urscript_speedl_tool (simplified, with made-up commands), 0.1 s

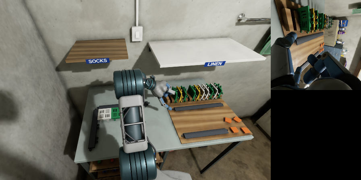R 232 548 557, 84 53 9, 45 -60 -66, 52, tips 0 -87 158, -23 0 96, 0 -16 125, -87 0 158. Base. Camera 1539, 0 67 74, 100 0 0

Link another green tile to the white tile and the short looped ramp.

speedl(in_tool([0.130, -0.013, 0.095, -0.34, 0.31, -0.01]), a=5)
rq_move(179)
set_thumb([0.000, 0.000, 0.000])
set_index([0.000, 0.000, 0.000])
set_middle([0.000, 0.000, 0.000])
set_ring([0.000, 0.000, 0.000])
set_base([0.000, 0.000, 0.00])
